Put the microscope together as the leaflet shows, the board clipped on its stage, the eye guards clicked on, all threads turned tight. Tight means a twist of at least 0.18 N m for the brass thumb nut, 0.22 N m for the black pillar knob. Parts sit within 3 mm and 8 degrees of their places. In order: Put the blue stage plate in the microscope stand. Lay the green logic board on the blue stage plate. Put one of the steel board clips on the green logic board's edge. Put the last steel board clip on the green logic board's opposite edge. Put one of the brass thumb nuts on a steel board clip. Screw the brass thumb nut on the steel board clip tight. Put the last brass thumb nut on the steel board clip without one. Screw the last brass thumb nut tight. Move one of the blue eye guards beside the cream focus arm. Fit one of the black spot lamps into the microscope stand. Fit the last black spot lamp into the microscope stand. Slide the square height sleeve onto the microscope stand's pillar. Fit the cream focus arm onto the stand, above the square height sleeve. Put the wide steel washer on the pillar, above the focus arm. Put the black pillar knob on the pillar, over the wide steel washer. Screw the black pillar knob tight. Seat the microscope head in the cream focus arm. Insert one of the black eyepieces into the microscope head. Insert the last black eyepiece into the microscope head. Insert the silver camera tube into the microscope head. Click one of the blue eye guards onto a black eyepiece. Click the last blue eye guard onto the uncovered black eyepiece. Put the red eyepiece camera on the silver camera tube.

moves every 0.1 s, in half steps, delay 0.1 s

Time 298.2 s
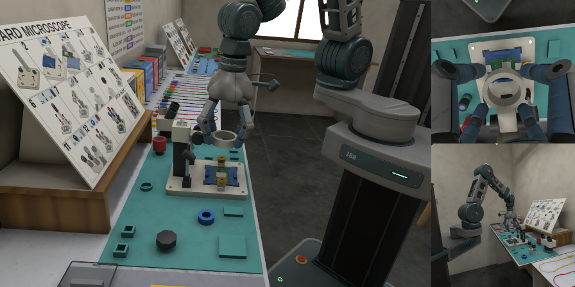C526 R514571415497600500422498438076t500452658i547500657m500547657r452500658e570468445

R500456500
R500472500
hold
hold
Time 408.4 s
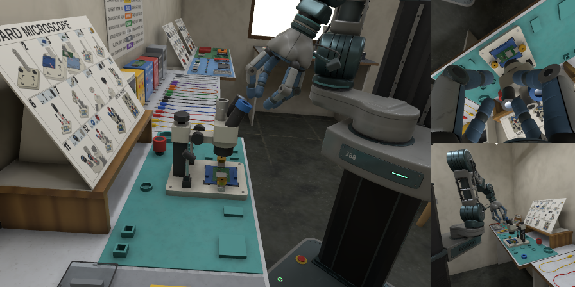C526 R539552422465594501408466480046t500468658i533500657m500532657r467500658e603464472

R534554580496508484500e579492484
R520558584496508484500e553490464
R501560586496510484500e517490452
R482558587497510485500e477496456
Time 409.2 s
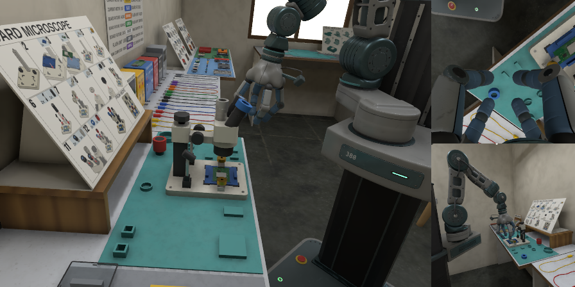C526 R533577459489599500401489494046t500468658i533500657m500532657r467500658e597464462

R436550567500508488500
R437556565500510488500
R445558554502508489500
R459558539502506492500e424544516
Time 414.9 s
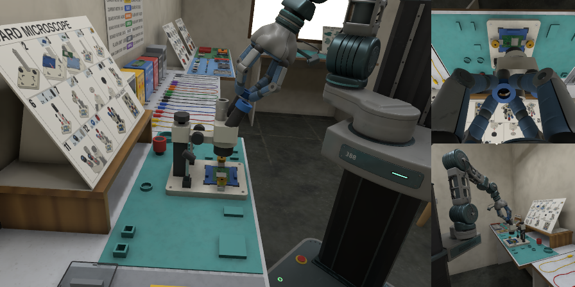C526 R525547422456590500436469430029t500478657i524500657m500526657r476500658e604462464

R497506501499500502500
R496508500
R497508501
hold
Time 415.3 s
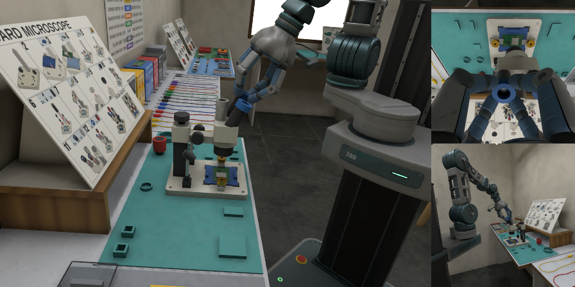C526 R525548422456590500436468430029t500478657i524500657m500525657r476500658e604462464

R497504501
hold
hold
R500498500
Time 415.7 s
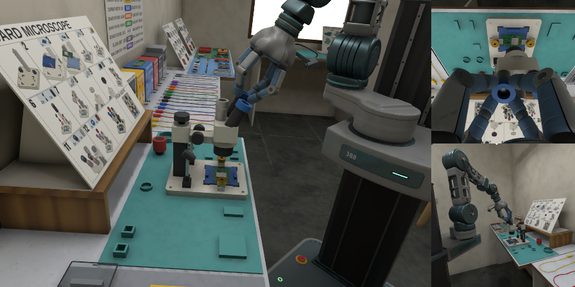C526 R525548422456590500436468430029t500477657i524500657m500525657r476500658e604462464

R503494499
hold
hold
hold
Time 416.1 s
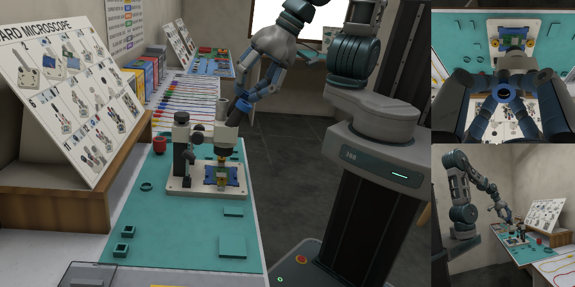C526 R525547422456590500436468430029t500478657i524500657m500525657r476500658e604462464

hold
R502498501t500512495i483501492r519501491
R500500500502500501500
R497504501
R497508501
R497506501
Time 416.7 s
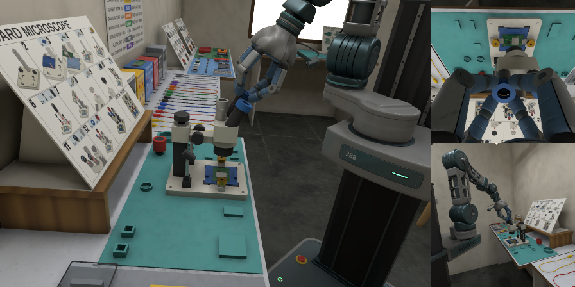C526 R525548422455589500437469429029t500477657i524500657m500525657r476500658e604462464

hold
hold
R498502499503502499500
hold
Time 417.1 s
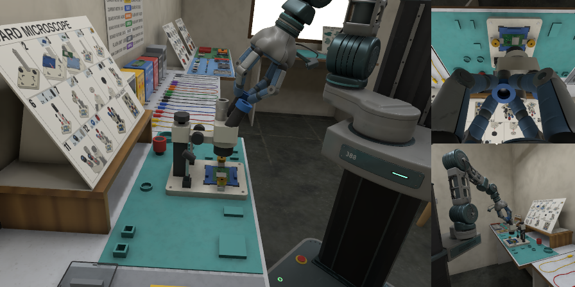C526 R525548422455589501436469429029t500477657i524500657m500525657r476500658e603462464

R497502501503500499500
hold
hold
R498502499
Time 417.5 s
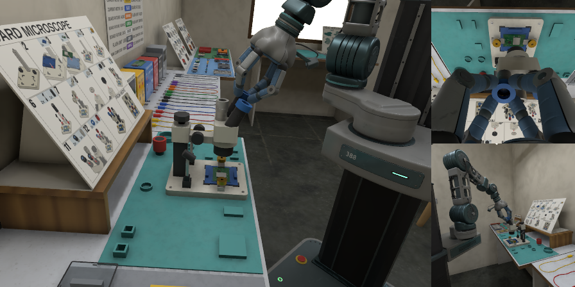C526 R525548422456590502436470429029t500477657i524500657m500525657r476500658e603462464

hold
R498502499
R499502497
hold
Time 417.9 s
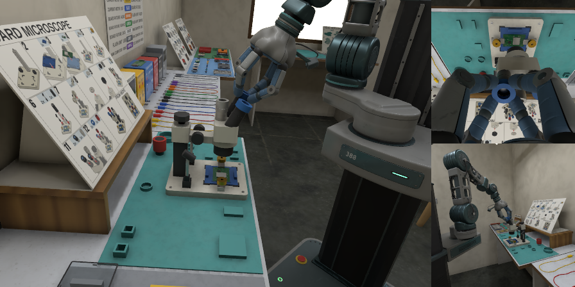C526 R525548422456590502436470429029t500477657i524500657m500525657r476500658e603462463

R500504500
R502502501
R503500502
hold
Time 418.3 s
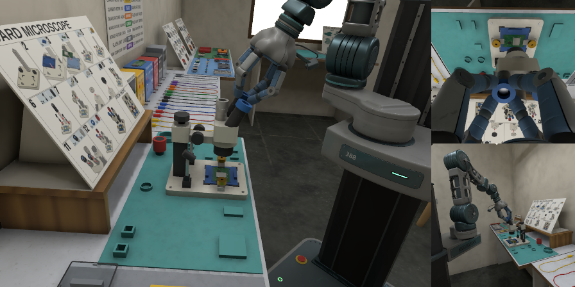C526 R525548422456590502436470429029t500477657i524500657m500525657r476500658e603462463

R501500503
hold
R498500503
hold
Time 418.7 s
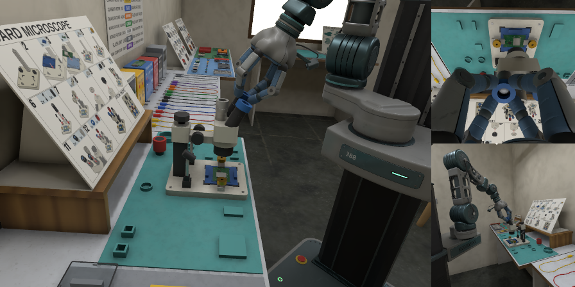C526 R525548422456590502436470429029t500477657i524500657m500525657r476500658e603462464

R497498501
hold
R498500499
R499502497
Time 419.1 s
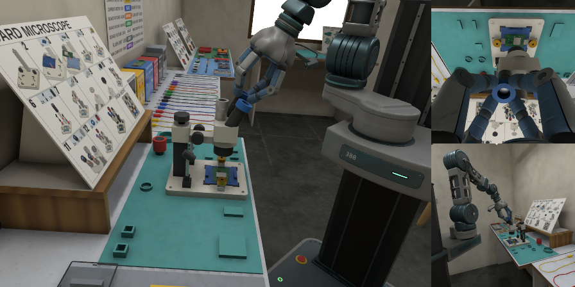C526 R525548422456590502436470429029t500477657i524500657m500525657r476500658e603462463

R501502498
hold
hold
hold
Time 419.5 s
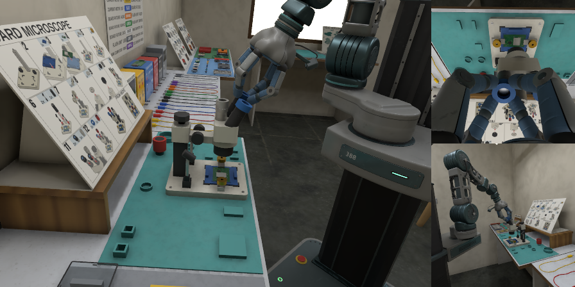C526 R525548422456590502436470429029t500477657i524500657m500525657r476500658e603462463

hold
R498504499t500519490i472501484m500469482r530501482
R496508500t500529483i459501471m500457469r543501469
R496512500t500530482i457501469m500455467r544501467
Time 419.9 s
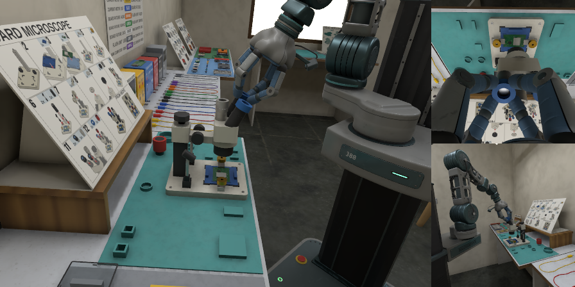C526 R524549422456590502436470429028t500478657i524500657m500525657r477500657e602462463

R496512500t500530482i457501469r544501467
R493514500i458501470r544501467
R493516500501500498500i458501470r544501467
R493518500
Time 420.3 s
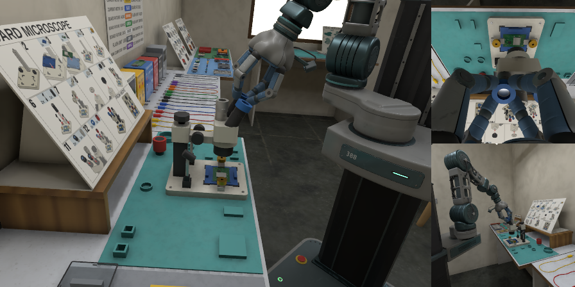C526 R524550422455589502436469429027t500478657i523500656m500525657r477500657e602462462

Rt500530481i458500469m500456468
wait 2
R495512501
R497506501
R500502500
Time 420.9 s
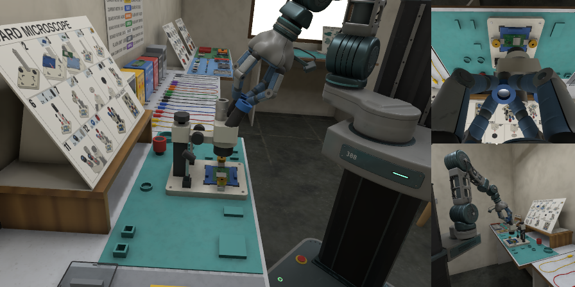C526 R524550422455590502436470429027t500478656i523500656m500525657r477500657e602462463

R502496501
R504492500e510498499
R506488501
R506492501
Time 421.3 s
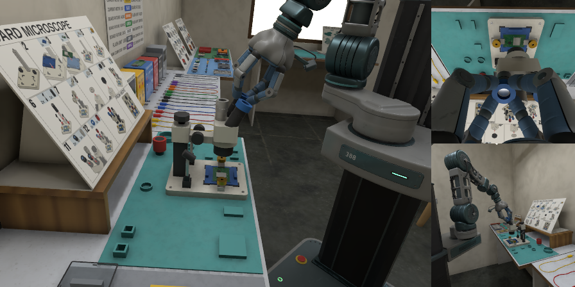C526 R524549422456590502436470429027t500478656i523500656m500525657r477500657e603462463

hold
hold
R500504500
R497506501
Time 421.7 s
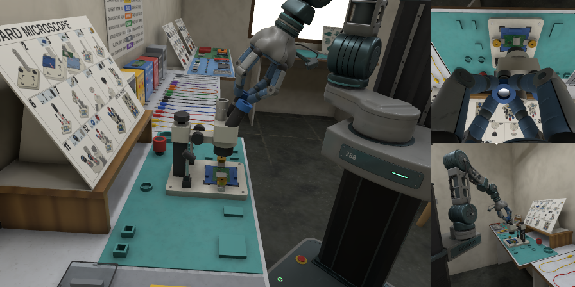C526 R525548422456590502436470429027t500478656i523500656m500525657r477500657e603462463

R496508500
R497508501
R497506501
hold
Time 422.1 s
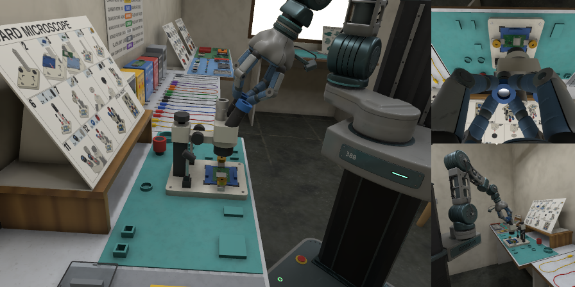C526 R524550422456590502436470429027t500478656i523500656m500525657r477500657e602462462

hold
Rt500524487i466500479m500465478r535500477
Rt500508496i488500494m500487494r513500494
Rt500499500i501500500m500501500r499500500
Rt500497500i503500500m500503500r497500500
Rt500496500i504500500m500505500r495500500
Rt500489500i510500500m500509500r490500500
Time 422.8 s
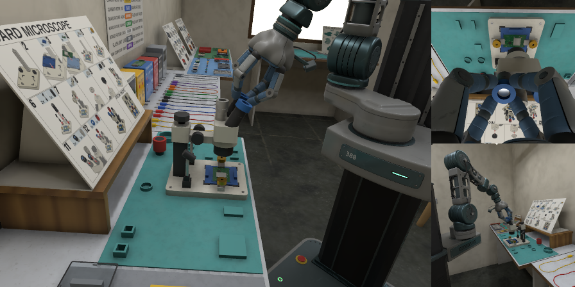C526 R524550422456590502436470429035t500475657i527500657m500529657r473500657e602462462

R500500500m500509500
Ri505500501m500504500r495500500
hold
Rm500499500
R503496499m500499500
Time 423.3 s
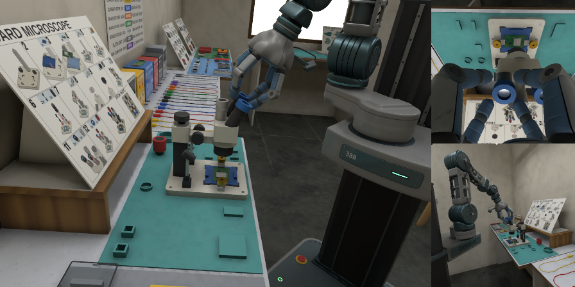C526 R524550422456590502436470429051t500465657i534500658m500535657r465500658e602462462

R510480499
R512462503
R501448519
R480444539
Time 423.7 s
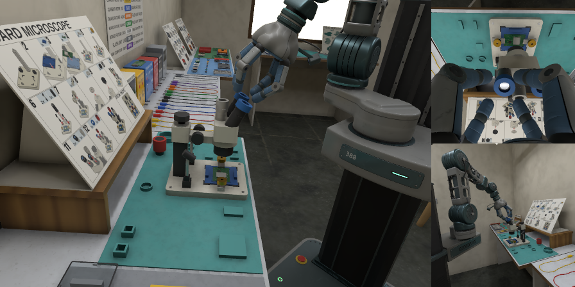C526 R525543424456590502436470429051t500465657i534500658m500535657r465500658e606462465

R450460554
R429486563500500500500
R416508564499500502500
R414522561
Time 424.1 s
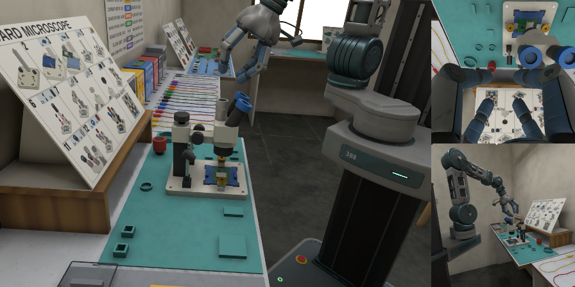C526 R510539438456590502436470429051t500465657i534500658m500535657r465500658e604462463

R417540551
R420556541
R427570529
R435580520498502503500
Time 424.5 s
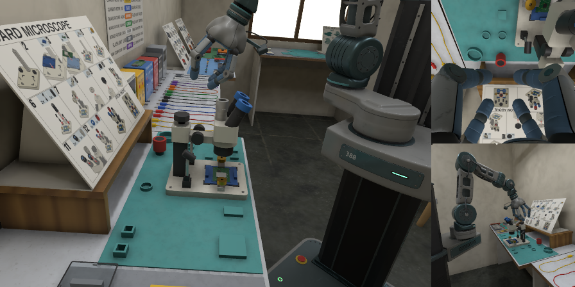C526 R495549446456590501436470429051t500465657i534500658m500535657r465500658e589463459

R442590508e419528488
R448594502e419538488
R453596498
R453594498
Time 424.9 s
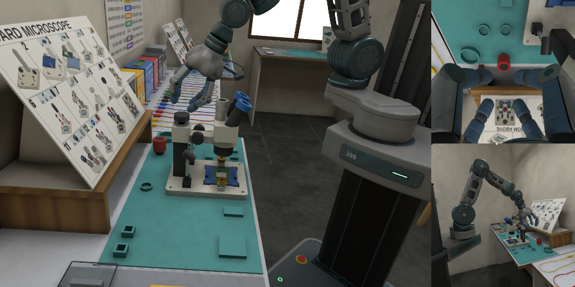C526 R484568447456590501436469430051t500465657i534500658m500535657r465500658e572470456

R458584496
R467570497498500503500
R476552498
R485534498
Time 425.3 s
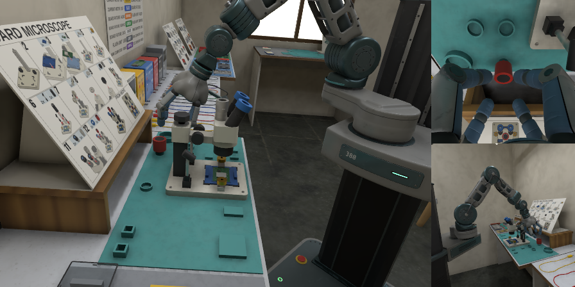C526 R476583447455589500436468430051t500465657i534500658m500535657r465500658e559477455

R492518498
hold
hold
hold
R491518499
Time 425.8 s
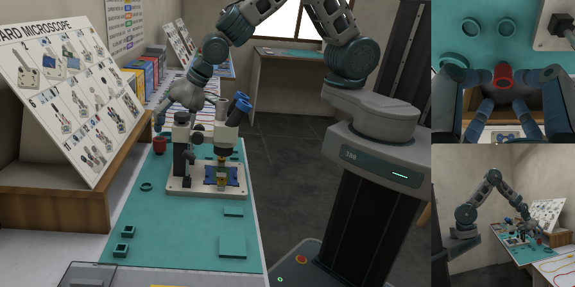C526 R475586447454589500436467430051t500465657i534500658m500535657r465500658e557479454

R482536499
R478544499
R479540500
R484532500
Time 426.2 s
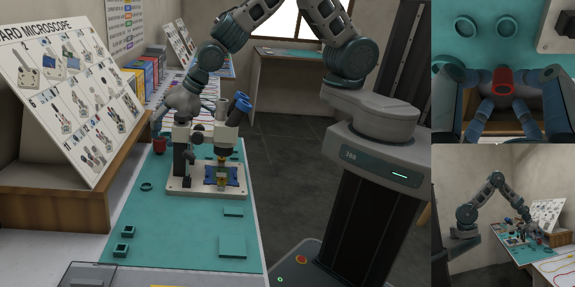C526 R471593447455589500436468430051t500465657i534500658m500535657r465500658e550484453

R488526500
R494514499
hold
hold
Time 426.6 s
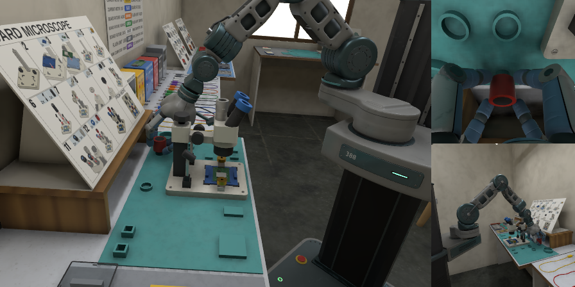C526 R469597447454589500436467430051t500465657i534500658m500535657r465500658e547486453

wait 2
Rt500504500i495500500m500496500r505500500
hold
Rt500504500i495500500m500496500r505500500
Rt500504500i495500500m500496500r505500500
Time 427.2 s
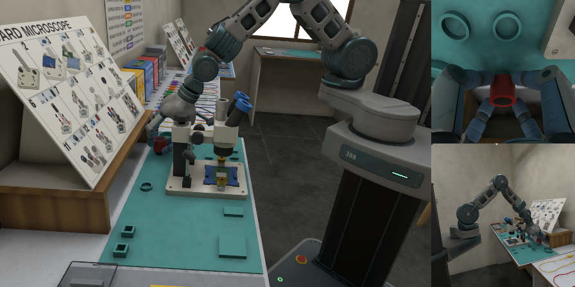C526 R469597447454589500436467430043t500469657i530500658m500531657r470500658e547486453

Rt500504501i495500500m500496501r502500500
Rt500499500i500500499m500495500r500500499
Rt500503499i493500497m500494498r508500497
Rt500508496i486500494m500488494r516500494
Rt500512495i480500492m500483492r521500492
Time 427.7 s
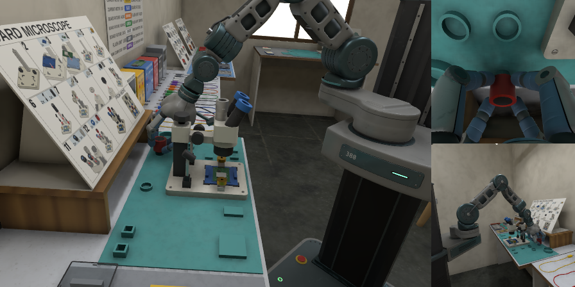C526 R469597447454589500436467430038t500471657i528500657m500528657r471500657e547486453

hold
R498494499r519500492
R498482499
R500468500
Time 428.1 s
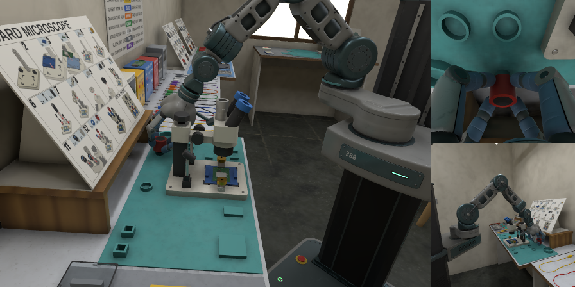C526 R469596447454589500436468430037t500471657i528500657m500528657r472500657e548485453

R500454500e525482505
R500438500501504498500e533476503
R500416500499512497500
R501402498499520497500
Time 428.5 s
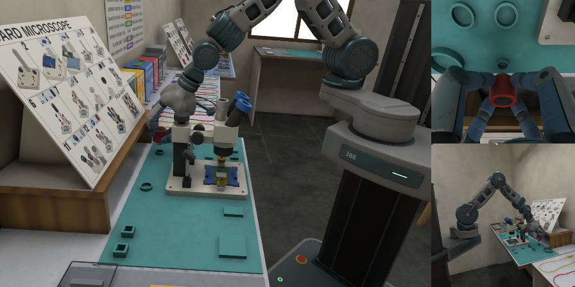C526 R469585447455589501434468432037t500471657i528500657m500528657r472500657e554480453

R503396495499524497500
R512396488499526497500
R521400480499530497500
R534410469499530497500
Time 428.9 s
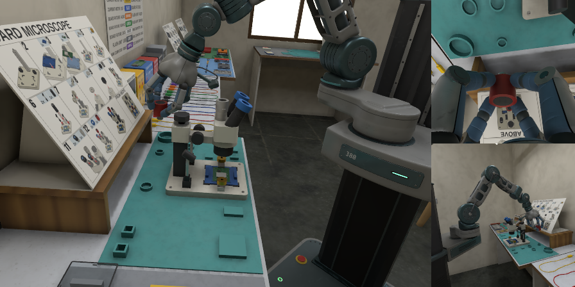C526 R471564446457590508423468445037t500471657i527500657m500528657r472500657e563471451

R550420458501530498500
R563434449501532498500
R571450442501532498500
R574462437503532499500
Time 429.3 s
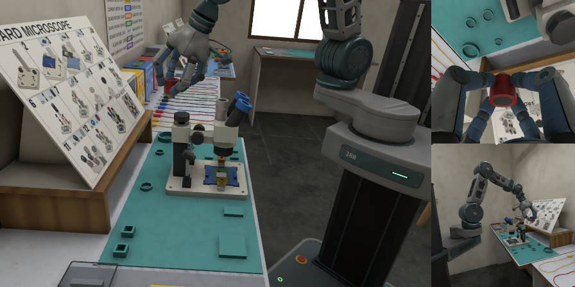C526 R482548437460590517412468463037t500471657i527500657m500528657r472500657e572466447

R577466436503530499500
R580470435502528501500
R579472437502528501500i482499492r518499492
R572476440503526502500i482499492r518499492e505504468
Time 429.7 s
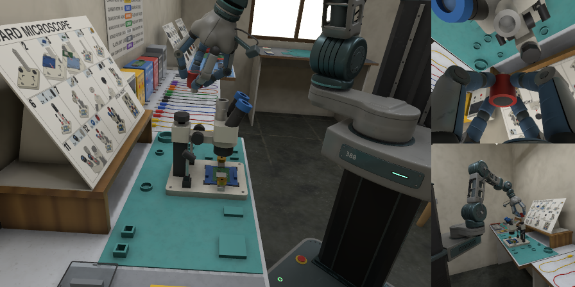C526 R501540422464590526407467485037t500471657i527500657m500528657r472500657e577463443

R564484447503522502500i482499492r518499492
R550498462502516501500i482499492r518499492
R528510477i482498492r518498492
R513514489501504498500i482498492r518498492
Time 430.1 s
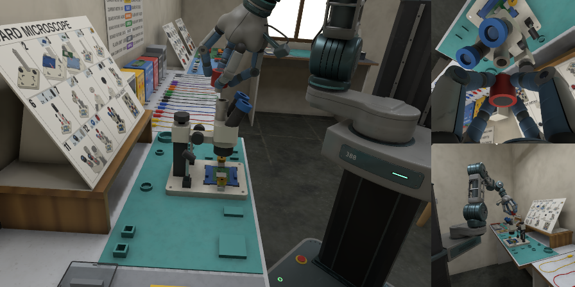C526 R510538414466589531406466495037t500471657i528500657m500528657r472500657e577464438

R505508496i482498492r518498492
Ri482498492r518498492
R500500500i482498492r518498492
Ri482498492r518498492
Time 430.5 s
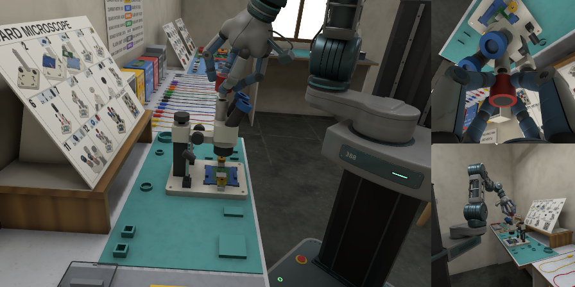C526 R511540413467589532406467496037t500471657i528500657m500528657r472500657e577464437

Ri482498492r518498492
R500502500499500497500i482498492r518498492
R499504502496500495500i482498492r518498492
R499506502496500495500i482498492r518498492
R499506502498500496500i482498492r518498492
